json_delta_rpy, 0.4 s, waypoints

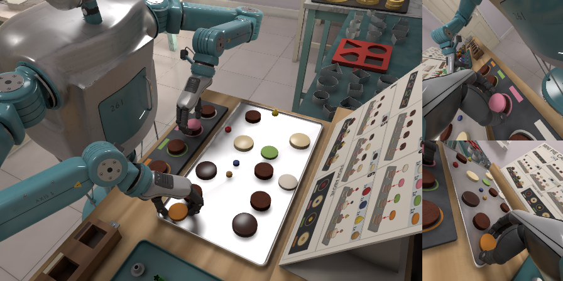R 464 -203 819, 0 0 -100, 81 59 0, 42, tips 15 16 125, 21 74 126, 4 74 125. L 354 45 841, 1 0 -100, -1 100 0, 52, tips 15 -12 124, 21 -79 126, 4 -79 125. Base. Camera 740 -489 1403, -37 61 -70, 88 47 -6

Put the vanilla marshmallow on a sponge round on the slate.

{"right": {"position": {"x": -2.7, "y": 1.6, "z": 25.2}, "rotation": {"roll": 0.0, "pitch": -0.1, "yaw": 2.5}, "grip": 0.25, "thumb": {"thumb_x": 0.9, "thumb_y": 8.0, "thumb_z": -1.4}, "index": {"index_x": 0.1, "index_y": -6.1, "index_z": -1.4}, "middle": {"middle_x": 0.0, "middle_y": -3.0, "middle_z": -1.0}}, "left": {"position": {"x": 15.2, "y": -3.0, "z": 25.7}, "rotation": {"roll": -0.1, "pitch": 0.0, "yaw": -0.6}, "grip": 0.59, "thumb": {"thumb_x": 0.1, "thumb_y": 1.3, "thumb_z": 0.0}, "index": {"index_x": 0.0, "index_y": -3.8, "index_z": 0.0}, "middle": {"middle_x": 0.0, "middle_y": -3.8, "middle_z": -0.1}}, "base": {"forward": -0.2, "left": 0.0, "turn_left": 0.0}}
